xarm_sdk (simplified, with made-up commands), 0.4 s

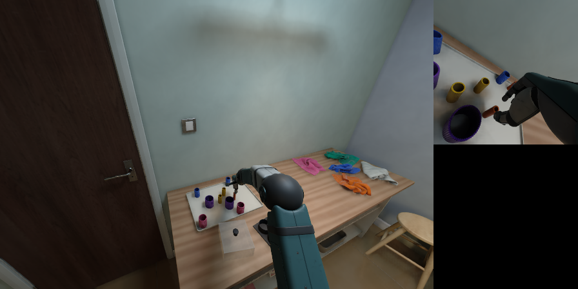R 730 92 871, 3 1 -100, 99 11 3, 15, tips 15 25 125, 15 68 126, 6 43 74. Base. Camera 32 177 1530, 90 4 -44, 4 -100 0
arm.set_servo_cartesian([730.1, 92.3, 871.2, 178.1, -0.1, 96.4])
arm.set_gripper_position(137)
arm.move_thumb(15.1, 25.0, 124.5)
arm.move_index(15.5, 67.7, 125.6)
arm.move_middle(6.3, 43.2, 74.5)
base.move(0.0, 0.0, 0.0)

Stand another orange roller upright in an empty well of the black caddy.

arm.set_servo_cartesian([730.3, 92.5, 862.3, 178.1, -0.2, 96.5])
arm.set_gripper_position(124)
arm.move_thumb(15.3, 27.2, 124.0)
arm.move_index(15.5, 67.0, 125.7)
arm.move_middle(6.3, 44.2, 74.5)
base.move(-0.1, 0.0, 0.0)
